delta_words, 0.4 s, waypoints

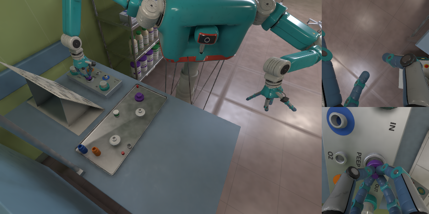R -423 643 703, 0 100 0, -91 0 -41, 7, tips 0 -10 123, 10 0 123, 0 10 124, -10 0 123. L 551 585 450, 32 92 -23, -66 4 -75, 36, tips 0 25 124, 96 0 108, 0 -24 123, -96 0 108. Base. Camera 1578, 3 81 59, 100 -3 0

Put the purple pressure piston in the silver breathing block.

R right 1 down 10 away 1 close 7t500510494i487500493m500485491r512500494 L right 0 open 1i499500500m500499500 B500500500
